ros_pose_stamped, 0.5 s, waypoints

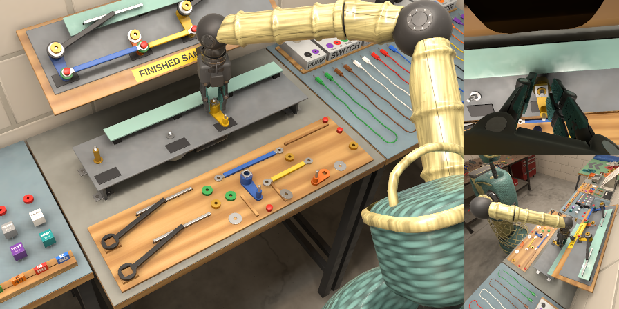R 853 -232 120, 1 -1 -100, -44 -90 1, 30. Camera -17 416 1120, 51 -42 -75, -61 -79 3
pose: {position: {x: 0.8534, y: -0.2319, z: 0.1201}, orientation: {x: 0.975, y: -0.224, z: 0.005, w: 0.005}}
gripper: {position: 0.0300}

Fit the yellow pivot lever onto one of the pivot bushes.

pose: {position: {x: 0.8533, y: -0.2318, z: 0.1196}, orientation: {x: 0.975, y: -0.222, z: 0.005, w: 0.004}}
gripper: {position: 0.0502}
